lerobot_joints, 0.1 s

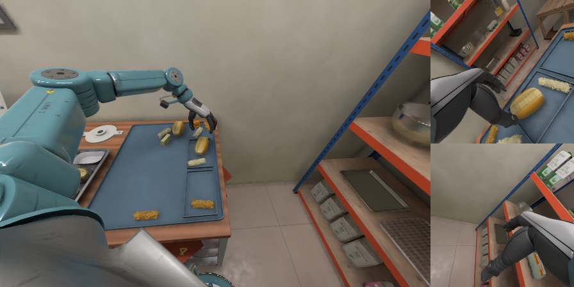R joints 76 57 -31 122 67 -107 45, 482 -299 272, 0 0 -100, 100 0 0, 96, tips 15 -12 123, 21 106 124, 4 106 125. L joints 108 60 -109 75 132 -61 -68, 549 351 106, 0 0 -100, -35 93 0, 66, tips 15 -6 125, 21 -88 126, 4 -88 126. Torso joints 256. Base. Head 32 44. Camera 158 43 494, 61 38 -69, 52 -85 0
{"right_j1.pos": 75.9, "right_j2.pos": 57.2, "right_j3.pos": -30.8, "right_j4.pos": 121.7, "right_j5.pos": 66.7, "right_j6.pos": -106.5, "right_j7.pos": 45.0, "right_grip.pos": 100, "right_thumb_x.pos": 15.0, "right_thumb_y.pos": -12.0, "right_thumb_z.pos": 123.1, "right_index_x.pos": 21.2, "right_index_y.pos": 105.6, "right_index_z.pos": 124.3, "right_middle_x.pos": 4.0, "right_middle_y.pos": 106.3, "right_middle_z.pos": 125.3, "left_j1.pos": 108.0, "left_j2.pos": 60.4, "left_j3.pos": -109.4, "left_j4.pos": 75.2, "left_j5.pos": 131.7, "left_j6.pos": -61.3, "left_j7.pos": -67.9, "left_grip.pos": 69, "left_thumb_x.pos": 14.8, "left_thumb_y.pos": -6.4, "left_thumb_z.pos": 124.9, "left_index_x.pos": 21.5, "left_index_y.pos": -87.7, "left_index_z.pos": 125.7, "left_middle_x.pos": 4.4, "left_middle_y.pos": -87.7, "left_middle_z.pos": 125.7, "t1.pos": 256.0, "forward.pos": 0.0, "left.pos": 0.0, "turn_left.pos": 0.0, "pan.pos": 31.5, "tilt.pos": 44.0}

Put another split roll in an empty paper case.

{"right_j1.pos": 76.0, "right_j2.pos": 57.2, "right_j3.pos": -30.8, "right_j4.pos": 121.7, "right_j5.pos": 66.6, "right_j6.pos": -106.6, "right_j7.pos": 45.0, "right_grip.pos": 100, "right_thumb_x.pos": 15.0, "right_thumb_y.pos": -12.0, "right_thumb_z.pos": 123.1, "right_index_x.pos": 21.2, "right_index_y.pos": 105.6, "right_index_z.pos": 124.3, "right_middle_x.pos": 4.0, "right_middle_y.pos": 106.3, "right_middle_z.pos": 125.3, "left_j1.pos": 106.5, "left_j2.pos": 59.9, "left_j3.pos": -109.2, "left_j4.pos": 74.5, "left_j5.pos": 131.9, "left_j6.pos": -60.4, "left_j7.pos": -68.7, "left_grip.pos": 69, "left_thumb_x.pos": 14.8, "left_thumb_y.pos": -6.2, "left_thumb_z.pos": 124.9, "left_index_x.pos": 21.5, "left_index_y.pos": -87.9, "left_index_z.pos": 125.7, "left_middle_x.pos": 4.5, "left_middle_y.pos": -87.1, "left_middle_z.pos": 125.7, "t1.pos": 256.0, "forward.pos": 0.1, "left.pos": 0.0, "turn_left.pos": 0.0, "pan.pos": 31.4, "tilt.pos": 44.0}
